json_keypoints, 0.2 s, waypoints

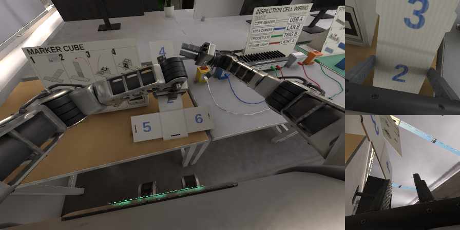R 615 -141 965, 27 94 21, -60 -1 80, 44. L 475 -55 849, 50 1 -86, 2 -100 1, 105. Base. Head -9 55. Camera 111 -12 1212, 57 -9 -82, -16 -99 0
{"right": {"points": [582.7, -253.6, 939.8, 634.2, -140.5, 939.5, 595.6, -141.1, 990.8]}, "left": {"points": [414.7, -56.2, 952.9, 476.4, -117.7, 849.5, 473.6, 7.0, 848.9]}, "base": [0.0, 0.0, 0.000], "head": [-0.160, 0.960]}

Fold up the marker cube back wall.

{"right": {"points": [582.8, -249.9, 939.9, 634.3, -136.8, 939.5, 595.8, -137.3, 990.9]}, "left": {"points": [394.1, -55.9, 962.3, 464.9, -111.2, 865.1, 462.5, 0.7, 864.1]}}
